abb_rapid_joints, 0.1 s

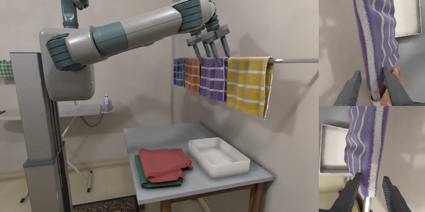R joints 106 16 -86 72 81 -89 -35, 792 -68 1377, 42 0 -91, 91 1 42, 47. L joints 106 23 -86 76 82 -89 -37, 789 134 1377, 42 0 -91, -91 -1 -42, 47. Torso joints 891. Base. Camera 224 -996 1392, 23 94 -24, 97 -23 0
T_ROB_R: MoveAbsJ [106.4,16.1,-85.8,71.8,81.4,-88.8,-35.0], vmax, fine, tool0;
T_ROB_R: g_MoveTo 47.0;
T_ROB_L: MoveAbsJ [106.2,23.4,-85.5,76.1,81.9,-89.2,-37.3], vmax, fine, tool0;
T_ROB_L: g_MoveTo 46.8;
Set_torso [890.9];
Set_base [0.0,0.0,0.0];

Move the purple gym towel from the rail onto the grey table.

T_ROB_R: MoveAbsJ [106.4,16.1,-85.8,71.7,81.4,-88.9,-35.1], vmax, fine, tool0;
T_ROB_R: g_MoveTo 44.0;
T_ROB_L: MoveAbsJ [106.3,23.4,-85.5,76.1,81.9,-89.2,-37.3], vmax, fine, tool0;
T_ROB_L: g_MoveTo 43.9;
